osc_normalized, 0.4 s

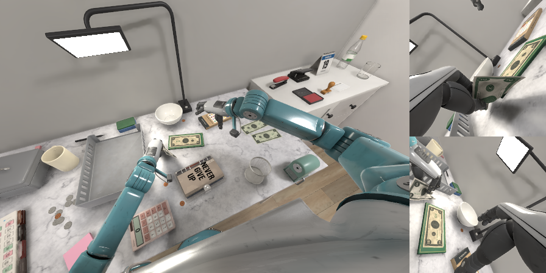R 533 -187 168, 34 4 -94, 73 61 29, 96, tips 15 -12 123, 22 106 124, 4 106 125. L 546 49 44, 53 -4 -85, -79 35 -50, 0, tips 14 -42 125, 22 -51 126, 5 -49 124. Base. Head -20 52. Camera 145 -26 588, 58 -21 -79, -34 -94 0

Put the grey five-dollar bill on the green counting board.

[0.001, -0.002, 0.000, 0.000, 0.000, 0.000, -1.00, 0.000, 0.000, 0.000, 0.000, 0.000, 0.000, 0.000, 0.000, 0.000, -0.015, 0.008, -0.068, 0.000, 0.000, 0.000, 1.00, 0.000, 0.000, 0.000, 0.000, 0.000, 0.000, 0.000, 0.000, 0.000, 0.000, 0.000, 0.000, 0.000, 0.000]
